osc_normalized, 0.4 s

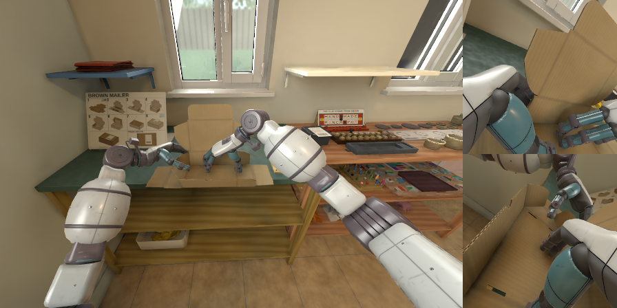R 817 -2 20, 15 -1 -99, 10 100 1, 115, tips 22 -9 152, 30 127 154, 6 126 154. L 846 149 50, -7 -89 -46, -100 8 -1, 77, tips 21 -10 153, 30 -108 155, 6 -107 154. Base. Head -3 33. Camera 265 -5 444, 84 -5 -54, -5 -100 0

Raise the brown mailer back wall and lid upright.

[0.000, 0.000, 0.000, 0.000, 0.000, 0.000, -0.88, 0.000, 0.000, 0.000, 0.000, 0.000, 0.000, 0.000, 0.000, 0.000, -0.031, 0.027, -0.065, 0.093, -0.417, -0.165, -0.24, 0.000, 0.000, 0.000, -0.002, 0.011, -0.001, 0.000, 0.000, 0.000, 0.000, 0.000, 0.000, 0.000, 0.000]
